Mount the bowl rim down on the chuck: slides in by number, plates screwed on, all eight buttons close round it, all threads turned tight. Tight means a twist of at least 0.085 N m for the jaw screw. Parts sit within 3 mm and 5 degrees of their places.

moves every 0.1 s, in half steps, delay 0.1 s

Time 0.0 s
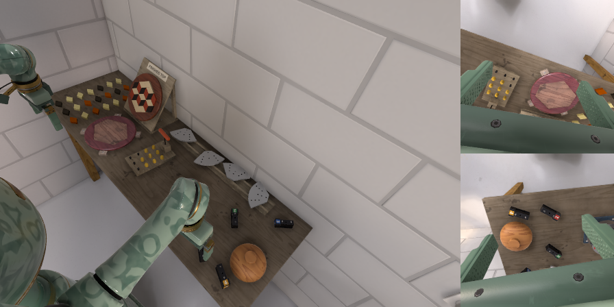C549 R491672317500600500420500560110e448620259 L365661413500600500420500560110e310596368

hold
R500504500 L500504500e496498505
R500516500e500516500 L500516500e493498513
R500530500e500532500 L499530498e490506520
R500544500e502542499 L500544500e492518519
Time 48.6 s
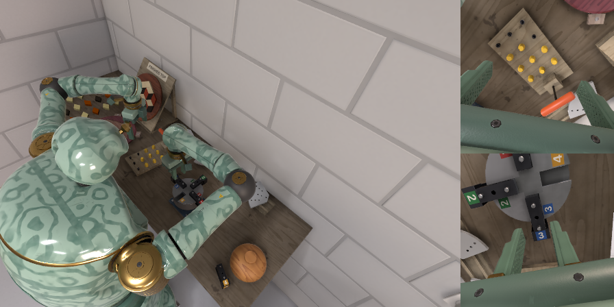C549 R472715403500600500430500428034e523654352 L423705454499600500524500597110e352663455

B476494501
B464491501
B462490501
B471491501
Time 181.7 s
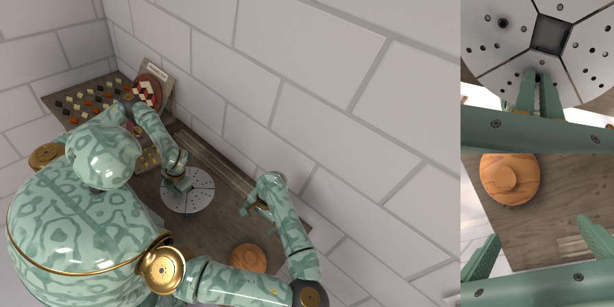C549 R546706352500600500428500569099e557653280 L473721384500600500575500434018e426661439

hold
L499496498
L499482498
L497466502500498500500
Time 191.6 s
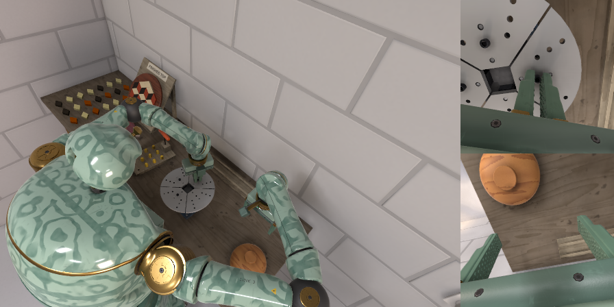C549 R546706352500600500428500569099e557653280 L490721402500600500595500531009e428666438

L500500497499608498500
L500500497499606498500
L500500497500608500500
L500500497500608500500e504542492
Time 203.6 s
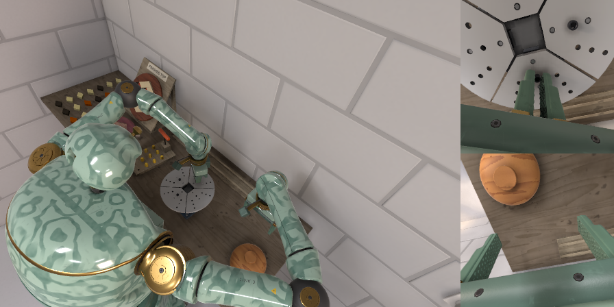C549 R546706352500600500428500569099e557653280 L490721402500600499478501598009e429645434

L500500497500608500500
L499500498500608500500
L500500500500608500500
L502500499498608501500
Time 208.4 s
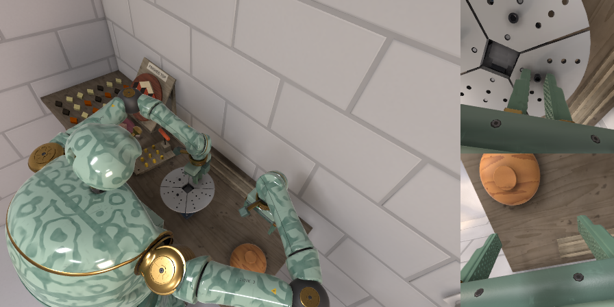C549 R546706352500600500428500569099e557653280 L491721402500600499544501590019e428652436

L499500498500384500500
L499498498500384500500
L498498501502386499500
L498498501502384499500
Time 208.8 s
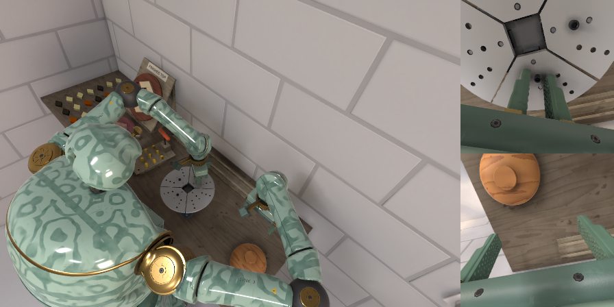C549 R546706352500600500428500569099e557653280 L491721402500600499459501591019e429643432

L499498498500388500500
L499498498500410500500
L500498500500438500490
L499498498500482500500
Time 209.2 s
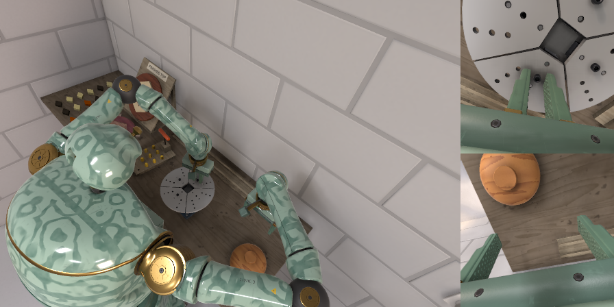C549 R546706352500600500428500569099e557653280 L491721402500600500406500535019e431634427

L499498498499520498489
L499500498499552498500
L500500500500574500500
L500500500500592500500
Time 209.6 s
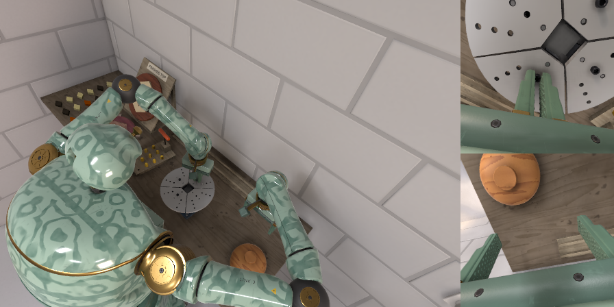C549 R546706352500600500428500569099e557653280 L490721402500600499409500542008e430635428

L500500500500604500500
L499500498500608500500
L499500498500608500500
L499500498500610500500
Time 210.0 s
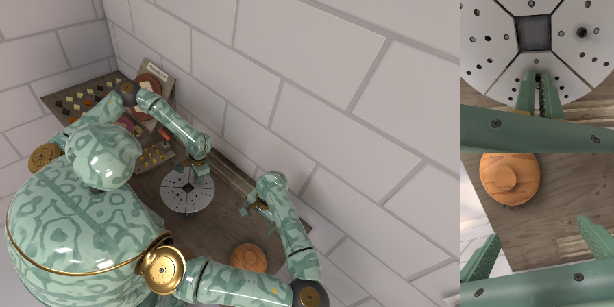C549 R546706352500600500428500569099e557653280 L490721402500600499461501592008e429644433

L500500497500610500500
L500500497500608500500
L502500499498608501500
L500500500498608501500
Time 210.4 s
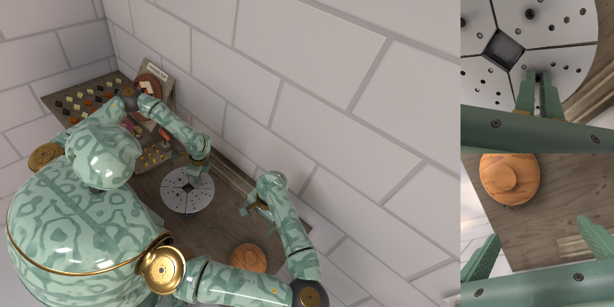C549 R546706352500600500428500569099e557653280 L490721402500600500541500591008e428653436

L499500498500608500500
L500500497500608497500
L500500497500610500500
L499498498500608500500
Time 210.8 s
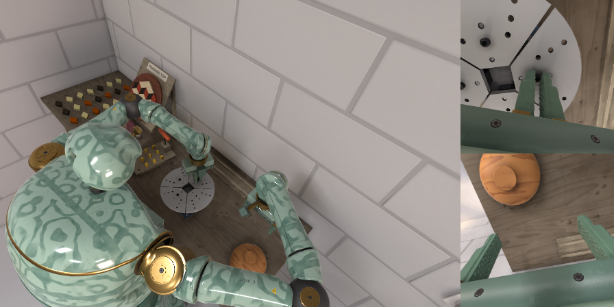C549 R546706352500600500428500569099e557653280 L490721402500600500595500533008e428661438

L500498497500608500500
L500498497500608500500
L500498497499608498500
L500498497499608498500
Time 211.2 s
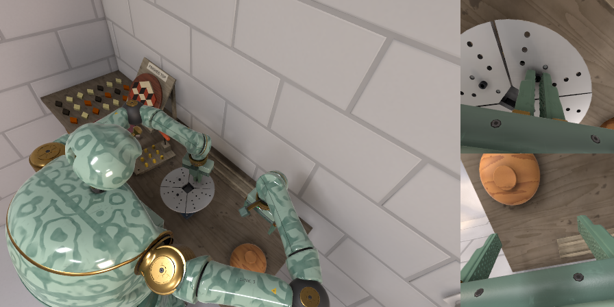C549 R546706352500600500428500569099e557653280 L491721402500600500589500454008e428669438

L500498497500608500500e501544494
L500498497500608500500
L500498497500610500500
L502498499499610498500
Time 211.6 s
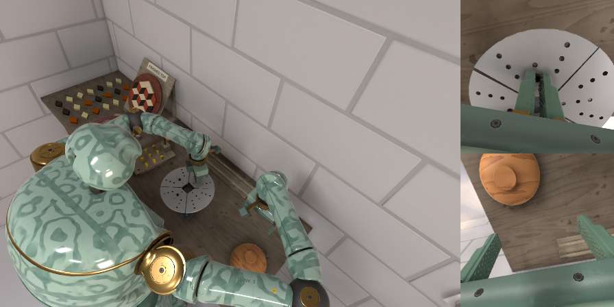C549 R546706352500600500428500569099e557653280 L490721403500600500527500404008e428678437

L502498499499608498500
L500498497500608500500e505542486
L500498497500608500500
L500498497500608500500
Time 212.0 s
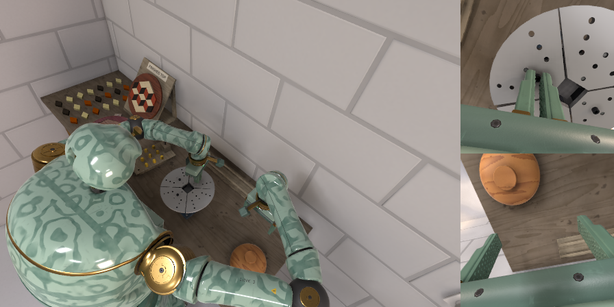C549 R546706352500600500428500569099e557653280 L490721403500600500448500414008e429686434

L502498499500604500500
L500498497500586500500
L500498497499560498500e503524485
L500498497499532498500
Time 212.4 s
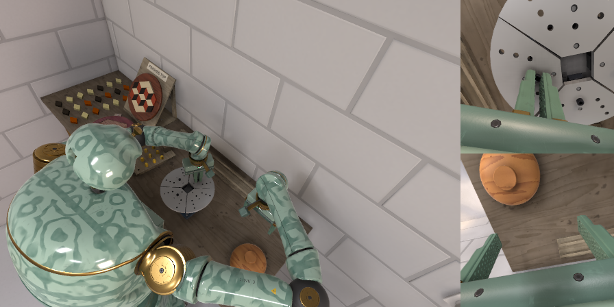C549 R546706352500600500428500569099e557653280 L491722403500600500404500472008e430692431

hold
L500498497500502500500
hold
hold
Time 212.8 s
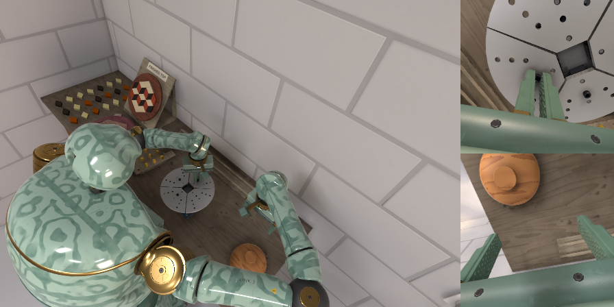C549 R546706352500600500428500569099e557653280 L491722403500600500401500486008e430695430

L500498497500484500511
L500498497500466500500
L499498498500442500500
L497498500500424500500
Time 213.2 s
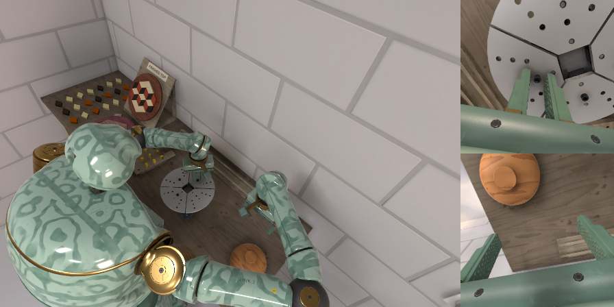C549 R546706352500600500428500569099e557653280 L491721403500600500403500475019e430693431

L498500501502408499500e495476514
L500500500500396497500
L499498498499390498500
L499498498500390500500
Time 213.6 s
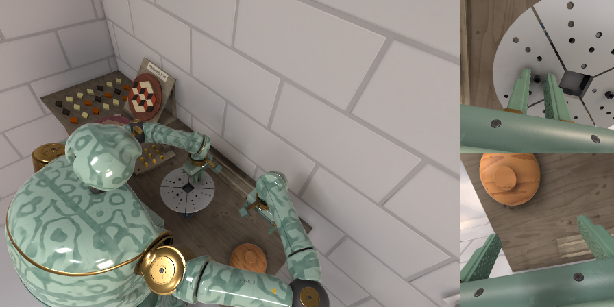C549 R546706352500600500428500569099e557653280 L491722403501600500439500421019e429688434

L499498498500390500500
L500498500500390500500e497466510
L498498501500390500500
L498500501500390500500
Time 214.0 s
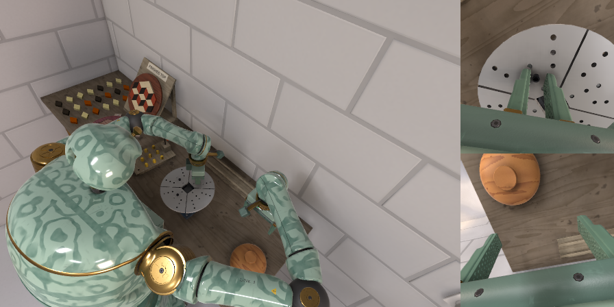C549 R546706352500600500428500569099e557653280 L491721402500600500518500402019e428679437

L499500498499390498500
L499498498500392500500
L497498500500392500500
L500498500500390500500
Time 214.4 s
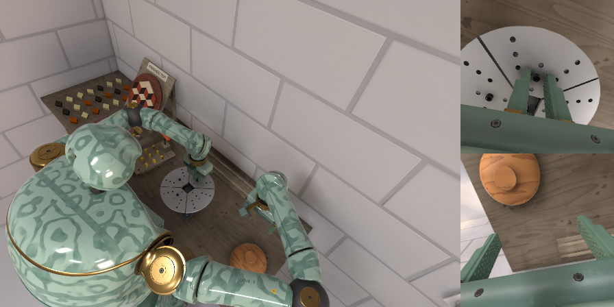C549 R546706352500600500428500569099e557653280 L491721402500600499584500446019e428670438

L500500500500390500500e502466499
L499498498500392500500
L499498498500390500500
L499498498500390500500
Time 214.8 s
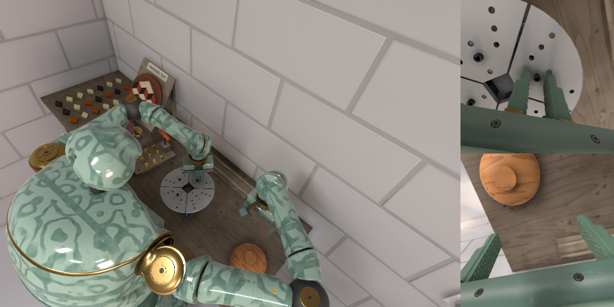C549 R546706352500600500428500569099e557653280 L491722402500600499597500525019e428662438

L499500498500390500500
L498500501500394500500
L498498501500414500500
L497498500500440500500
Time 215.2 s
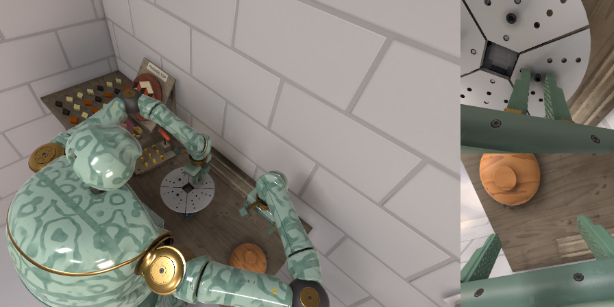C549 R546706352500600500428500569099e557653280 L491722402500600499548501588019e428653436

L499498498500468500500
hold
hold
hold
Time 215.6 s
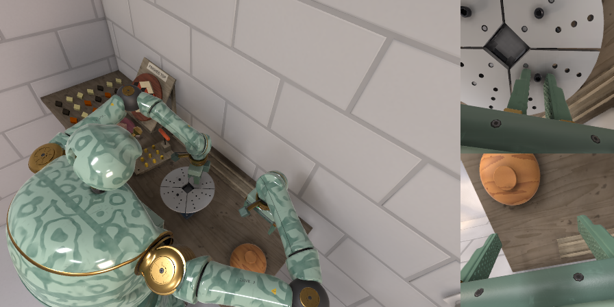C549 R546706352500600500428500569099e557653280 L491721402500600499520501598019e428649435

L500500500500500500490
hold
hold
hold
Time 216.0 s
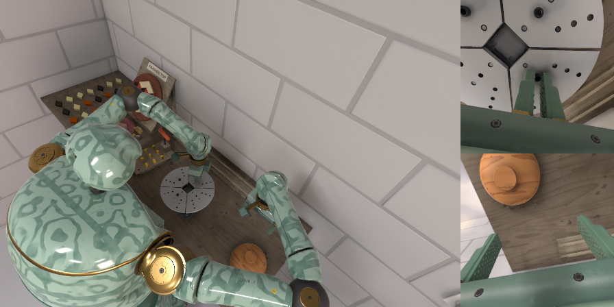C549 R546706352500600500428500569099e557653280 L491722402500600499520501598009e429650435

L499500498500508500500
L499500498500522500500
L499500498500544500500
L499498498500566500500
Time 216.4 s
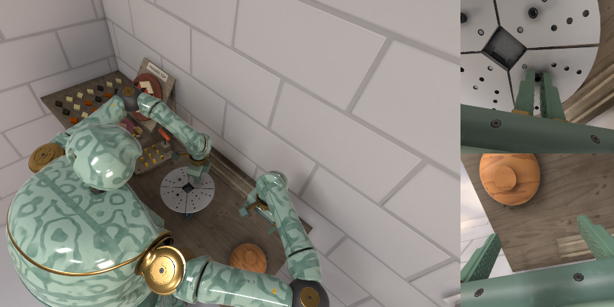C549 R546706352500600500428500569099e557653280 L491722402500600499532501595009e429650435

L499498498500586500495
L499500498500600500500
L500500500500608500500
L500500500500612500500
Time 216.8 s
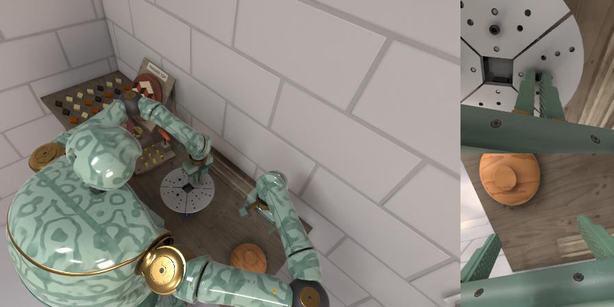C549 R546706352500600500428500569099e557653280 L490721402500600500584500554008e428657437

L500500500500610500500
L499500498500610500500
L500500500500610500500
L500500500499612498500e499548498
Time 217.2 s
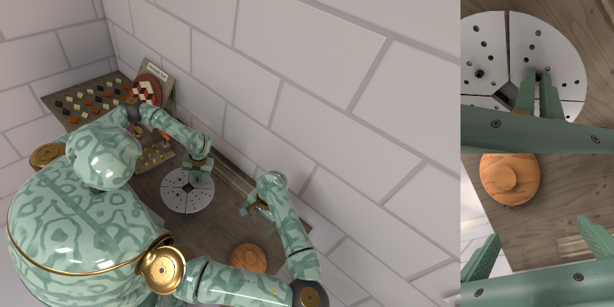C549 R546706352500600500428500569099e557653280 L490721402500600500597500475008e428665438

L502500499499598498500
L502500499500574500500
L500500497500560500500
L500500497500554500500
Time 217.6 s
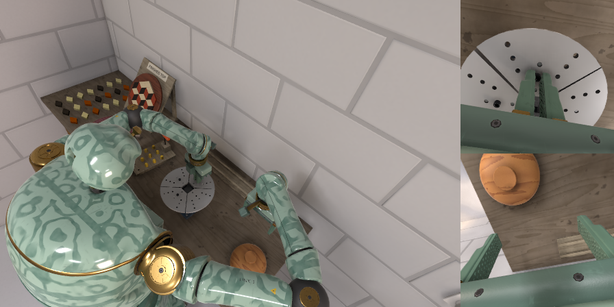C549 R546706352500600500428500569099e557653280 L490721403500600500561500421008e428673438

L500500497499552498500
L500500497499552498500
L500500497500554500500
L500500497500554500500e504524495
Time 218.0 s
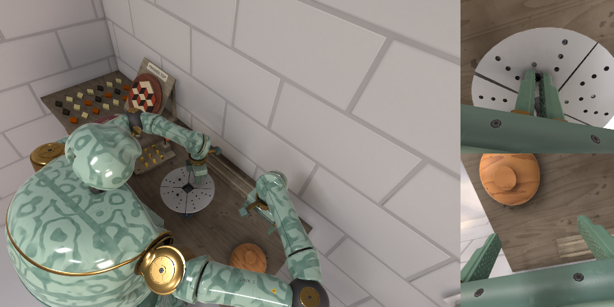C549 R546706352500600500428500569099e557653280 L490721403500600499525499403008e428677437

L500500497500544500500
L500500497499530498500
L500500497499522498500
L500500497500518500500
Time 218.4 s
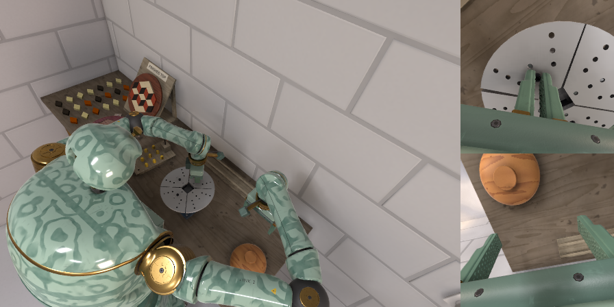C549 R546706352500600500428500569099e557653280 L490721403501600499496499400008e428681436

L499498498500492500500
hold
L500498500500494500500
hold
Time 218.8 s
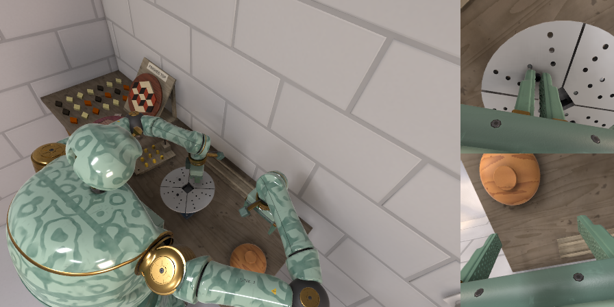C549 R546706352500600500428500569099e557653280 L490721403500600499497499400008e428681437

hold
L500500500500500500516
hold
hold
L499498498
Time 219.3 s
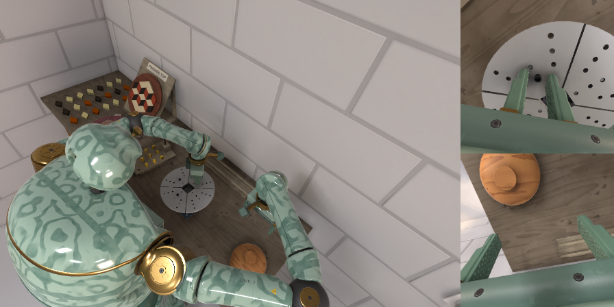C549 R546706352500600500428500569099e557653280 L491722403500600499497499400024e428681436

L497488500
L497472500500498500500
L481462512500488500500
L452460532500472500500
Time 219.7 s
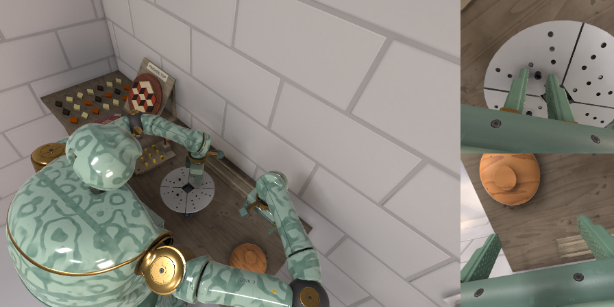C549 R546706352500600500428500569099e557653280 L490719403500600499498499400024e428678437

L425472550500458500500
L408488561500448500500
L399500565500442500500e388490541
L398508568501440502500
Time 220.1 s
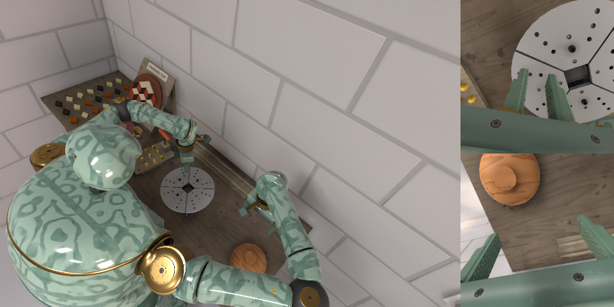C549 R546706352500600500428500569099e557653280 L476713412501600500526499403024e413671445

L397514569500440503500
L397516569498440501500
L396518568498440501500
L397518567501442502500
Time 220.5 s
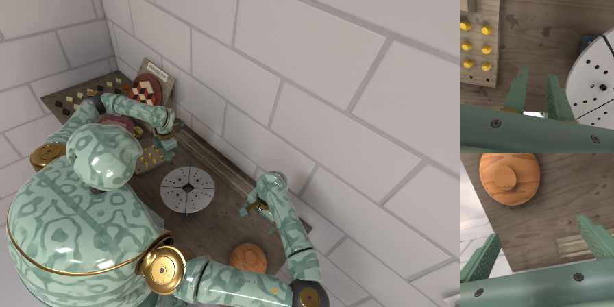C549 R546706352500600500428500569099e557653280 L454716427501600500565499424024e386671450

L400522567501442502500
L400528567500442503500
L405540563500446503500
L411552558501450502500
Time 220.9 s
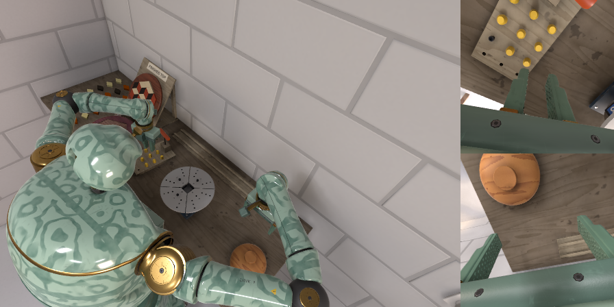C549 R546706352500600500428500569099e557653280 L433721442501600500591499459024e360671446

L429562545501460502500
L454566528500474500500
L478556514502486499500
L492538506
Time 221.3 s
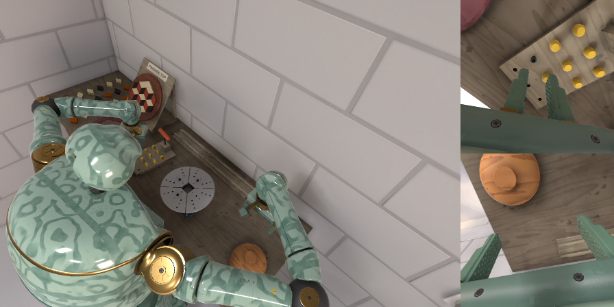C549 R546706352500600500428500569099e557653280 L418734451500600499599500488024e346675439

L497522500501500502500
hold
hold
hold
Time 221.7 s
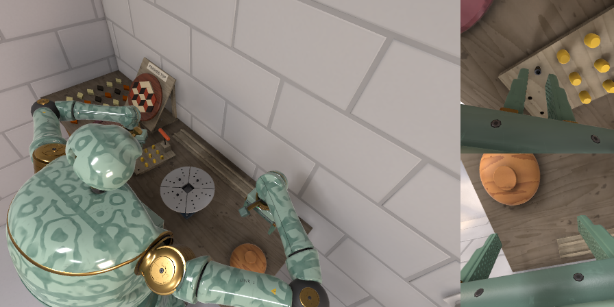C549 R546706352500600500428500569099e557653280 L416739452500600500600500490024e346676439

L500512500
L500524500
L500526500
L500520500
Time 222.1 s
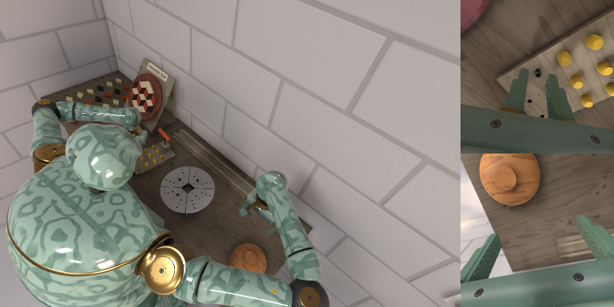C549 R546706352500600500428500569099e557653280 L417742452500600500600500490024e346677439

hold
hold
hold
L500500500502500499476
